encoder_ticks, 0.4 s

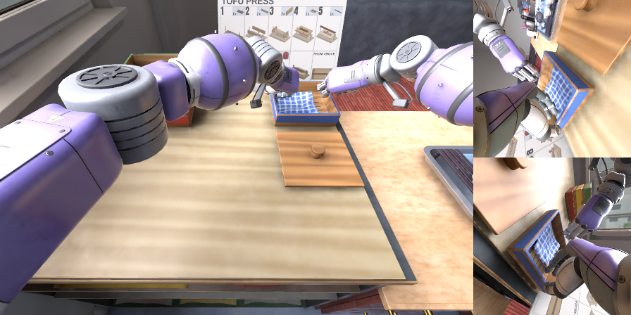R joints 110 44 -78 56 110 -42 -104, 751 -292 86, 69 -18 -70, 13 98 -12, 19, tips 16 30 124, 23 65 126, 7 64 125, -10 40 66. L joints 117 -5 -93 40 72 -33 -48, 752 -115 84, 70 18 -70, -12 98 13, 20, tips 15 -29 124, 24 -64 125, 6 -64 125, -10 -40 66. Torso joints 298. Base. Head 0 50. Camera 197 0 435, 64 0 -77, 0 -100 0
3305,2547,1159,2681,3295,1575,864,19,16,30,124,23,65,126,7,64,125,-10,40,66,3377,1991,995,2503,2871,1670,1505,20,15,-29,124,24,-64,125,6,-64,125,-10,-40,66,298,0,0,2048,2049,2617

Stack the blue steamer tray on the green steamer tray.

3302,2546,1160,2680,3295,1578,862,19,16,30,124,23,64,126,7,64,125,-10,40,66,3375,1990,995,2501,2870,1672,1504,20,15,-29,124,24,-64,125,6,-64,125,-10,-40,66,298,0,0,2048,2048,2617
